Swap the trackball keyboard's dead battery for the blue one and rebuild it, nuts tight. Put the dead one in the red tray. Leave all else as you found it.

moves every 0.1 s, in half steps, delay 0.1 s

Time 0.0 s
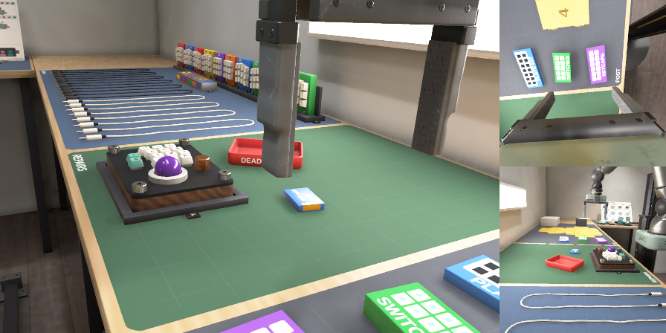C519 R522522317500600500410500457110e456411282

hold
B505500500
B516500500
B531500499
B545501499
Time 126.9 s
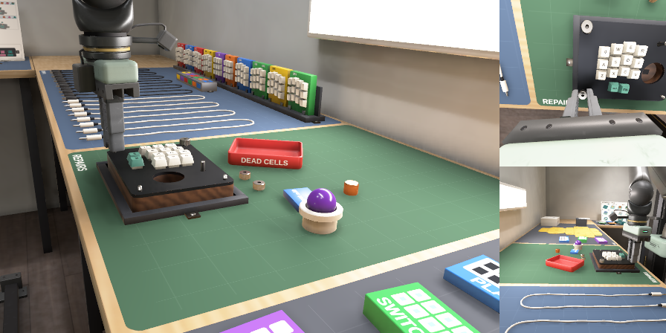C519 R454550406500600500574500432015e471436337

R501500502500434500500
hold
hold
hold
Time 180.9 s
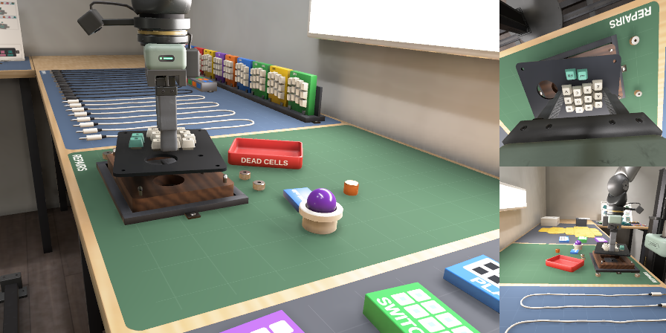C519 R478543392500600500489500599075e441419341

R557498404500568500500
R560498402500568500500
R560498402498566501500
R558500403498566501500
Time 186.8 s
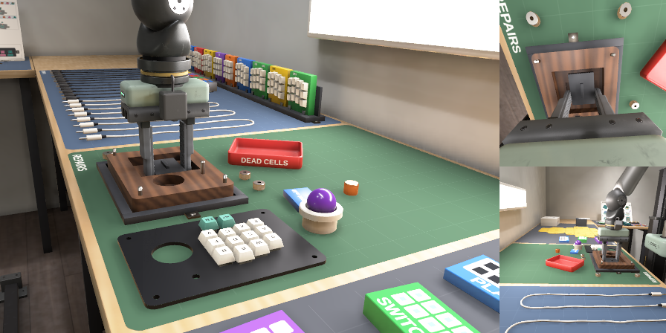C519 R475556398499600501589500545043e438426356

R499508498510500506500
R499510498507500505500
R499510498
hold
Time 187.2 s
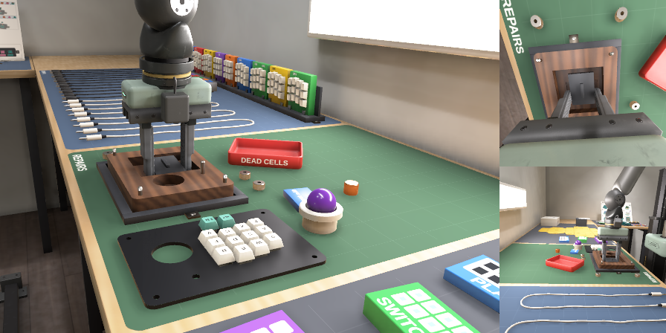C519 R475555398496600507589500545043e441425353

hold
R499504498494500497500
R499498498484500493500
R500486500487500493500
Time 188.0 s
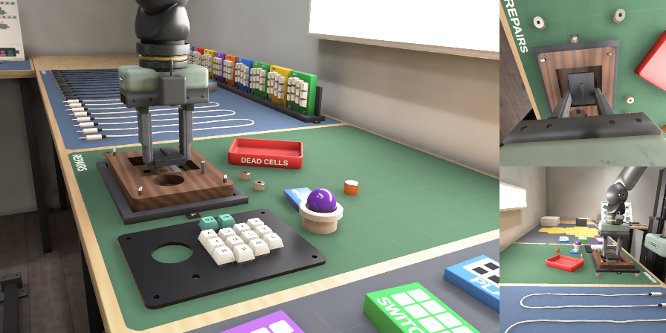C519 R476549398500600500590500545043e435423353

R530474501
R561484503
R590494505
R604500506
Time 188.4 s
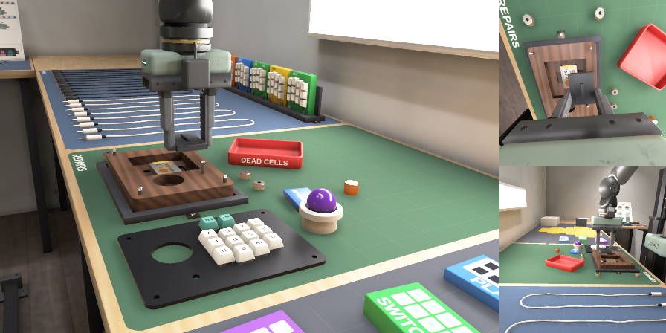C519 R489545399500600500589500545043e440425354

R606502505e562536509
R608502504
R609500506
R607500507
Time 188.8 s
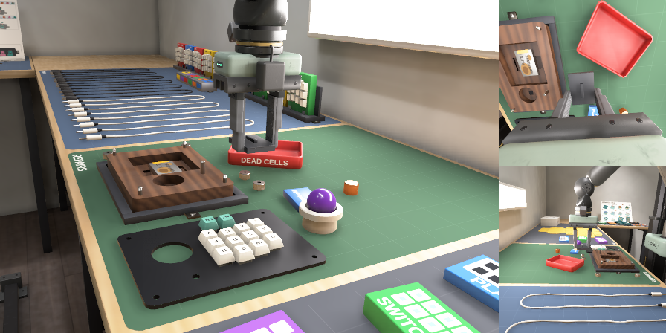C519 R513546400500600500589500545043e454434356

R601502505
R583514504
R559528504
R531542503
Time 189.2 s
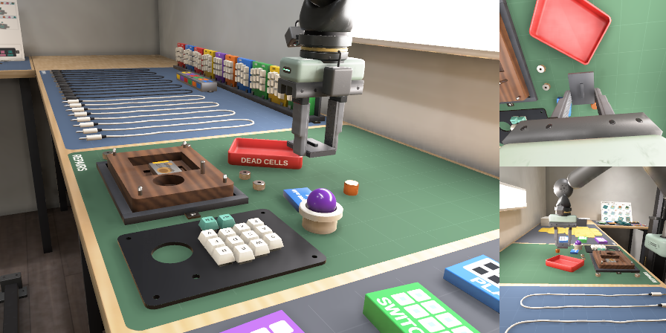C519 R531549401500600500589500545043e465446358

R513548502
R503540501
R500526500
R498514501
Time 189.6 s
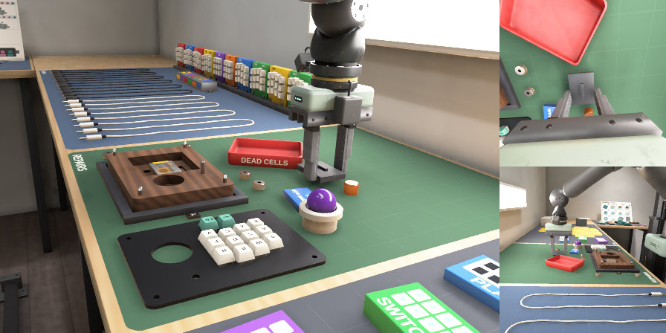C519 R533557401500600500589500545043e468451360

R498510501
hold
hold
R499500498500500500510
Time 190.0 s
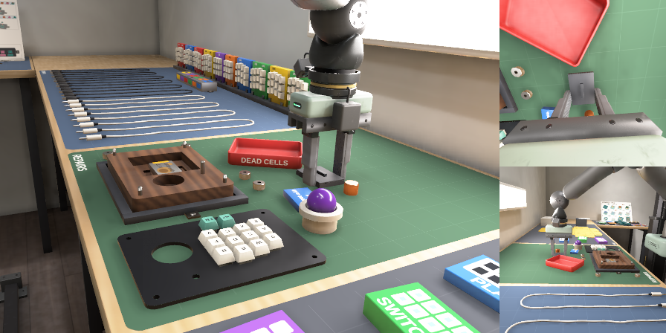C519 R533558401500600500589500545043e468451360

R499500498500500500507
hold
hold
R501498502
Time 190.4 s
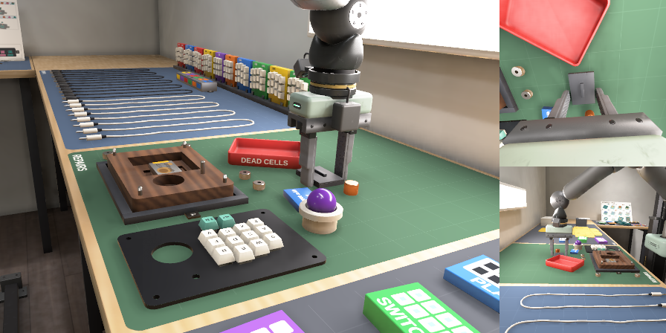C519 R533558401500600500589500545050e468451360

R501486502
R500472500
R496456497
R488450500
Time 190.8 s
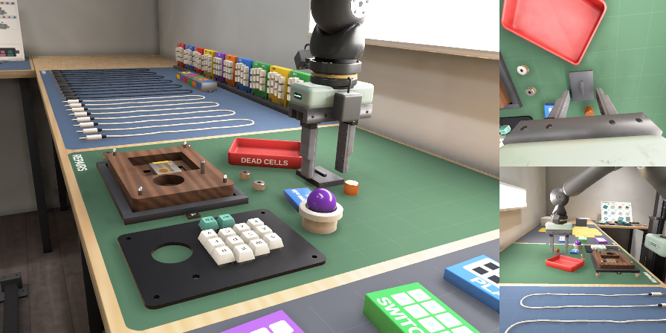C519 R532552401500600500589500545050e466448359

R468458500e476462486
R447472500
R422486500
R403496499
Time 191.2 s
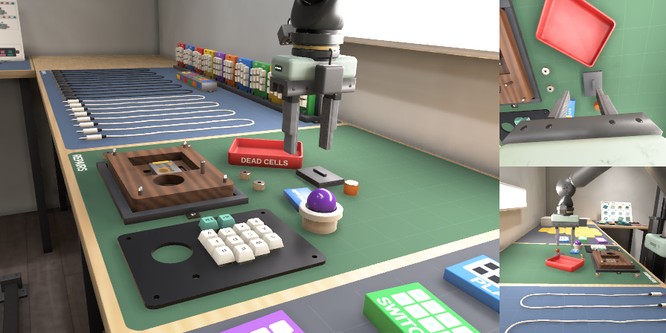C519 R521546401500600500589500545050e458438357

R394500499
R394500499
R393500500
R394500499
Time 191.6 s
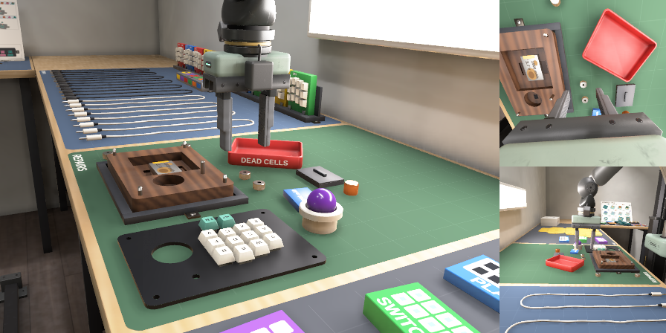C519 R497546401500600500589500545050e444429355

R396500498e451468486
R403500499
R428504499
R456508499
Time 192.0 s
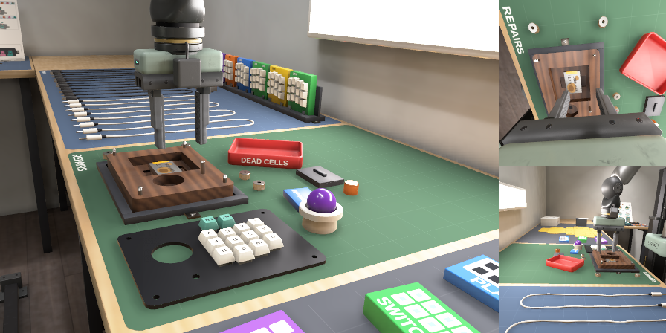C519 R477546401501600500589499545050e434423353

R479506500
hold
hold
hold
R500522500
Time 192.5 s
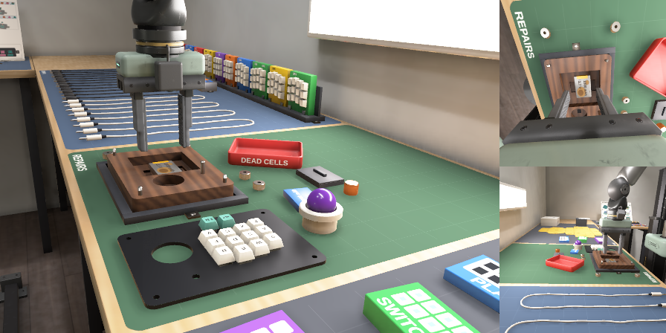C519 R474547401500600500590500545050e433422353

R500542500
R503538501
R502522499
R500512500
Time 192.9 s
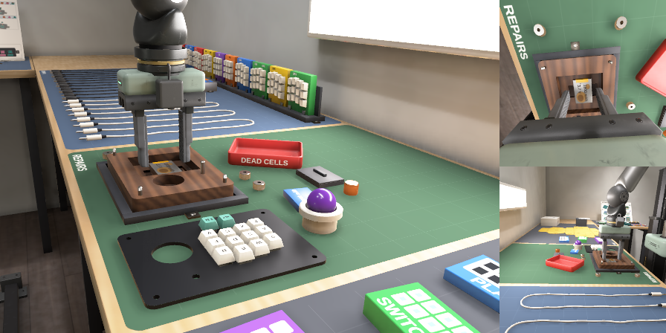C519 R474554401500600500590500545050e436426357

R500510500
hold
hold
hold
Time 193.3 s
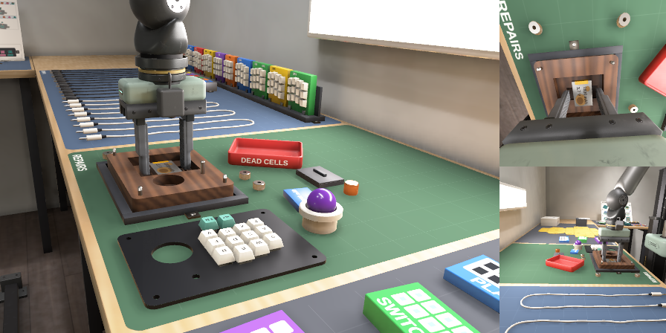C519 R474555401500600500590500545050e436427358

R498500501500500500460
R498500501500500500460
R500500500500500500465
hold
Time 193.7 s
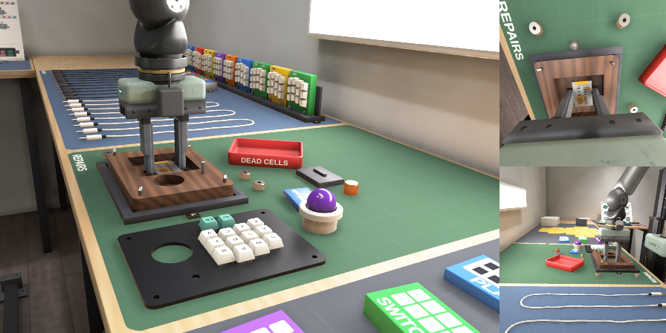C519 R474555401500600500590500545035e436427358

R500496500
R500492500
R500482500
R500470500
R506466503500482500500
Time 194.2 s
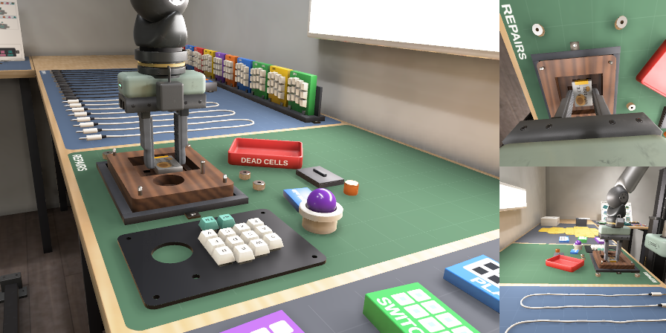C519 R474552401500600500590500545035e435425356

R517466511500450500500
R539474524500430500500
R563484543500424500500e554524502
R581496555500424500500
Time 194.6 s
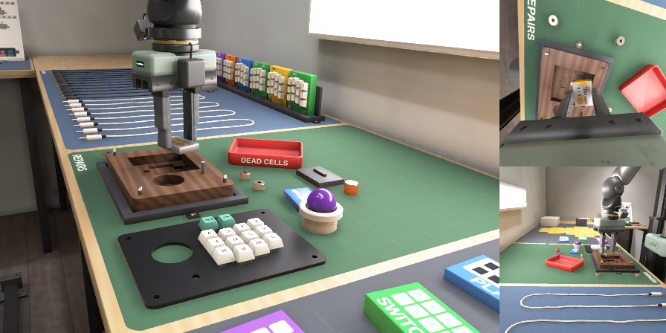C519 R482546406500600500559500581035e441426354

R590498560500424500500
R590498562500424500500
R591500561500424500500
R580500554502424499500
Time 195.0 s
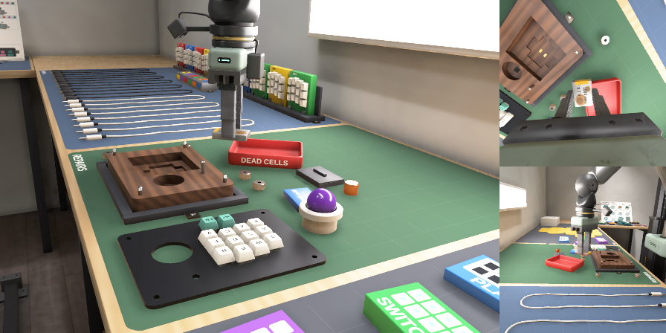C519 R503545420500600499504501600035e456439359

R562498541502424499500
R537498525502442499500
R516500512500472500500
hold
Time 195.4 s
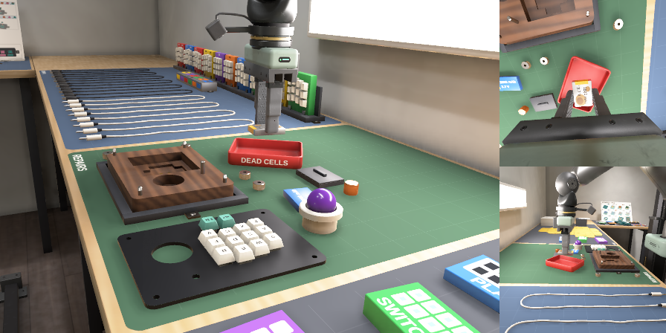C519 R512545426500600500463500593035e463447361

R498500501
hold
hold
R499512498
R499526498
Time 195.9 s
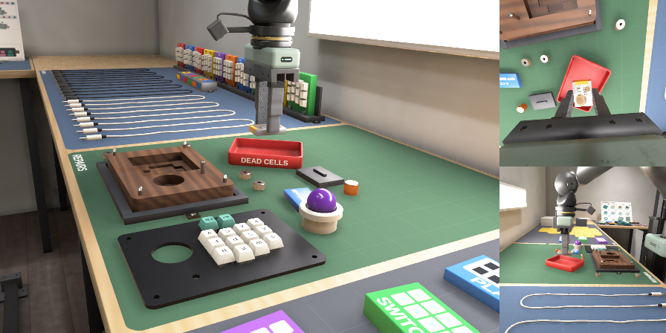C519 R512546426500600500463500593035e463447361

R499534498
R499532498e512512500
R499528498
R500524500
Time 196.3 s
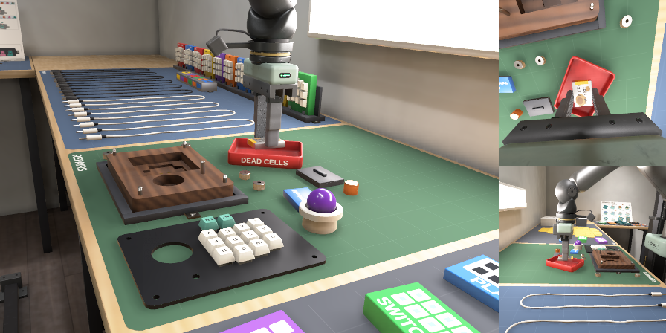C519 R511553426500600500463500593035e466450362

R500516500
R500510500
hold
hold
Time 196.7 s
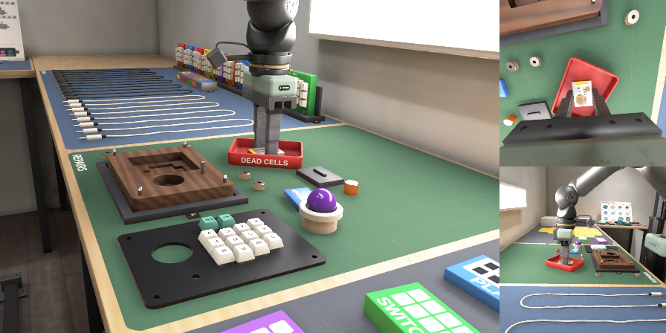C519 R511556426500600500463500593035e466451362

hold
R500500500500500500510
hold
hold
hold
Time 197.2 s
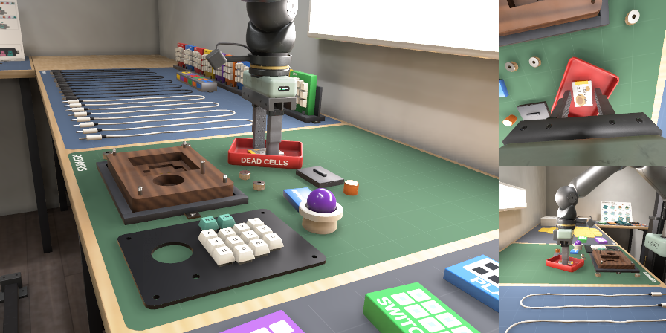C519 R511556426500600500463500593045e466451362

R500490500
R500472500
R505466484500482500500
R511480457500450500500
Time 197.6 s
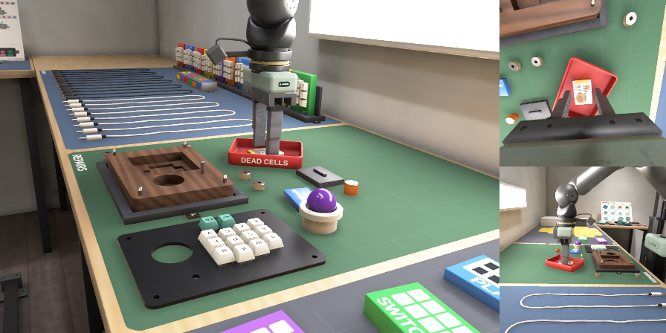C519 R511552425500600500461500592045e465448360

R517492431500430500500
R521492415500424500500
R524492407500424500500
R524492404500422500500
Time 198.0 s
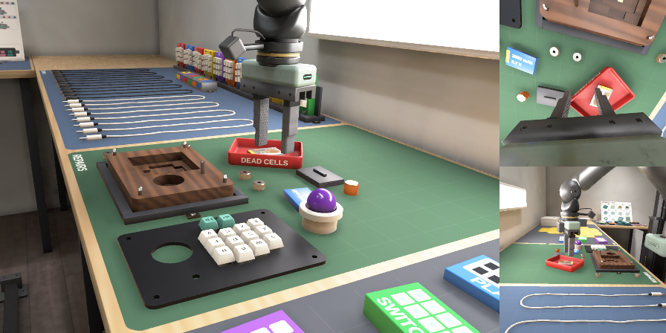C519 R516550409500600500420500560045e470441347

R524492404500422500500e524476420
R524492407498424501500e522480421
R520494420498424501500e518486430
R515494441500424500500
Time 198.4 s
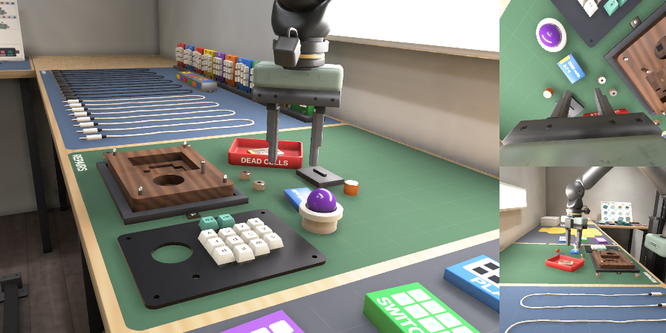C519 R521548388500600500400500505045e475436330

R509498463500440500500
R503500485498472501500
hold
R501500502
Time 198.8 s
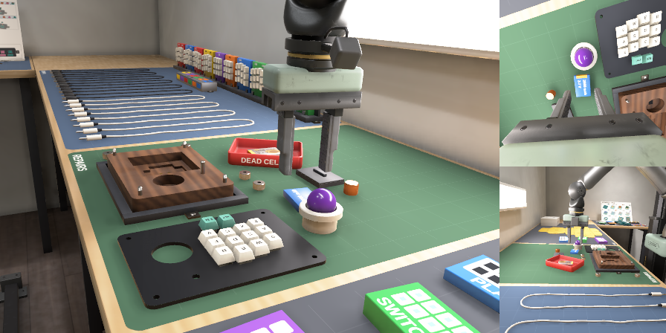C519 R522547381500600500405500470045e476436325

hold
R500506500
R500518500
R500528500
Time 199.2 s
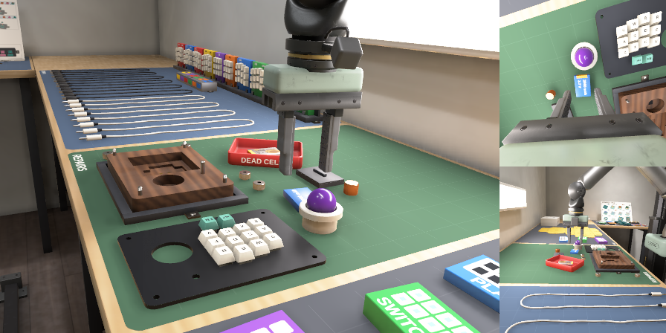C519 R522548382500600500404500471045e477436325

R500530500
R500526500
R500522500
R500516500
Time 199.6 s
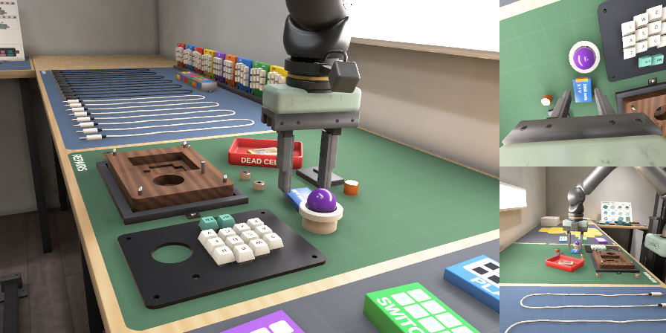C519 R523555381500600500404499471045e479439327

R500512500
hold
R500502500
hold
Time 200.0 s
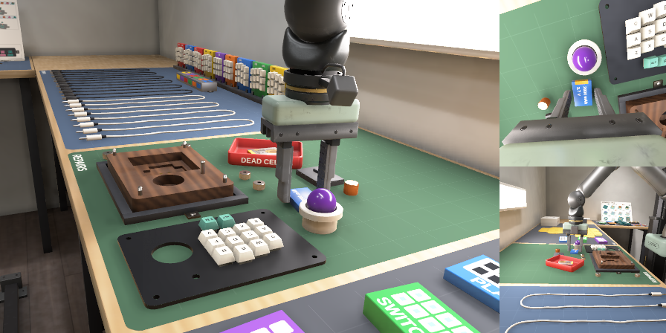C519 R522557381500600500404500471045e479440327

hold
R500500500500502500460
R500500500500502500460
R500500500500500500465
hold
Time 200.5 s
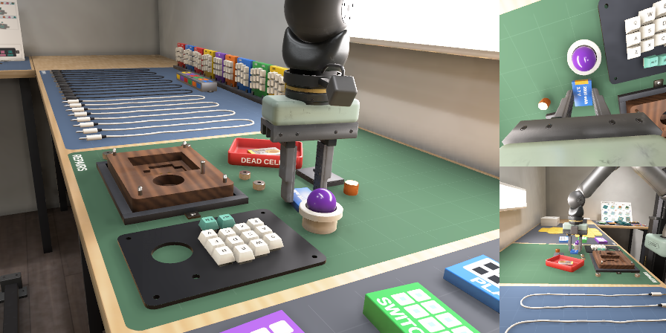C519 R522557382500600500404500471035e479440327

R500494500
R500480500
R497464499500526500500
R492448502500570500500
R476450511500598500500e454462516
